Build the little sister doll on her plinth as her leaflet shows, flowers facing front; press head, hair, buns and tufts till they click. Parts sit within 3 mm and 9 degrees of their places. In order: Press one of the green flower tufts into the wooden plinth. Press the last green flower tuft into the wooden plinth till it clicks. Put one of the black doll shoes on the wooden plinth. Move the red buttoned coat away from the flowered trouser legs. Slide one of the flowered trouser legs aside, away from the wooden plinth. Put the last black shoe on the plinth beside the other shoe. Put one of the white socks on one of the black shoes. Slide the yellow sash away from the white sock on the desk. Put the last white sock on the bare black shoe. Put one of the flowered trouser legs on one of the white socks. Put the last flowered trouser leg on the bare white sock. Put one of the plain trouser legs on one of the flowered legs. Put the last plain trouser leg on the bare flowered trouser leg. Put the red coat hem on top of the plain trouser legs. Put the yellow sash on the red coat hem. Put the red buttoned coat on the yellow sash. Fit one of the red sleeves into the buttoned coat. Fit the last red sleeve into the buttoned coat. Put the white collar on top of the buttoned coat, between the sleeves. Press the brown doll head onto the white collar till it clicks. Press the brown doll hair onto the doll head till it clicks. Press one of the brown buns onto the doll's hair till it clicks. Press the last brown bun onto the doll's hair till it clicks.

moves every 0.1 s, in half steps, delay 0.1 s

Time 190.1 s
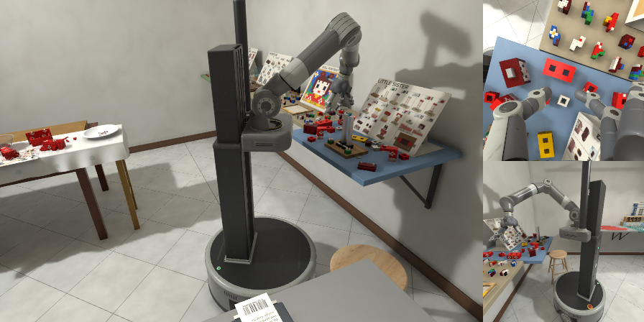C527 R619631658484596522584501555041t500466676i530622660m500531678r470625657e593524561

R493496501484564505500
R491498500484566505500
R493502501485566504500e472478531
R497506496486564502500
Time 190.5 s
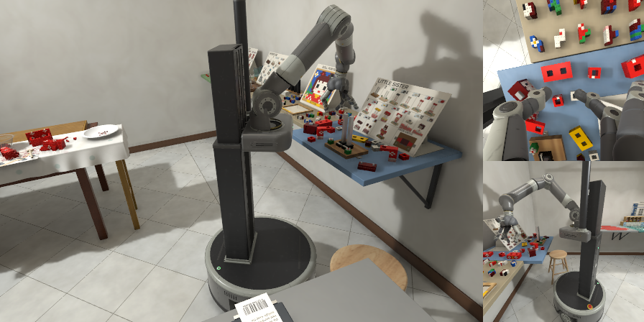C527 R618630658489598517599510506042t500466676i530622660m500531678r470625657e586517568

R501510494486566502500
R506514492487566500500
R512520488489566499500
R520524483489566499500
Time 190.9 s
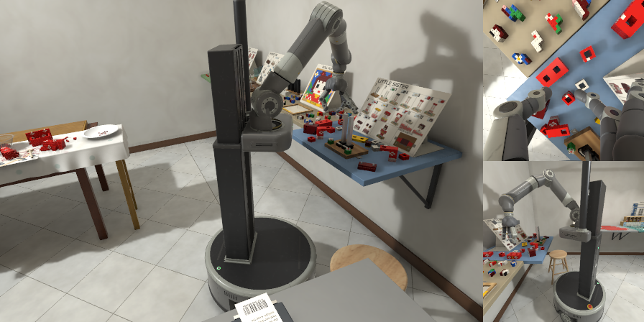C527 R618632657494599511589510456042t500466676i530622660m500531678r470625657e581514575

R523528480489566499500e499506524
R529534478489566499500
R529536477489564499500
R526536479490558497500
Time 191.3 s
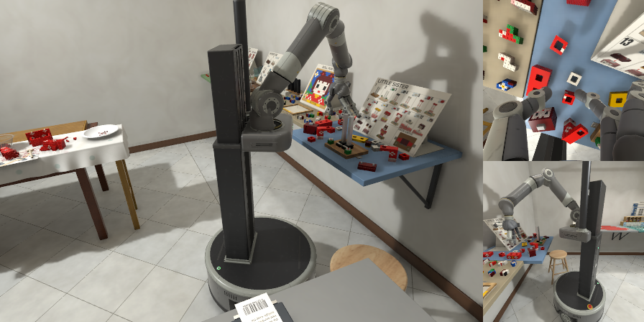C527 R623639653498600504556505417042t500466676i530622660m500531678r470625657e581515580

R518534486495538497500
R508532493497518496500
R502520496
R500506500
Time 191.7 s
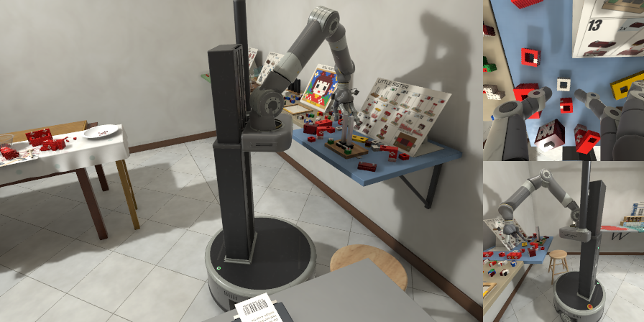C527 R627647649500600500528500404042t500466676i530622660m500531678r470625657e582518585

hold
hold
R498510499
R498522499
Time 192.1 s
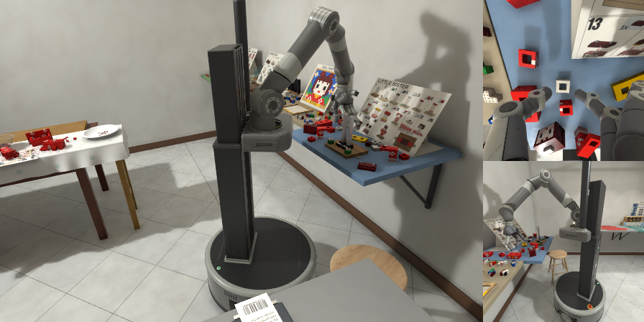C527 R628648649500600500528500404042t500466676i530622660m500531678r470625657e582518586

R500526500
R500524500
R498520499502500501500
R498516499
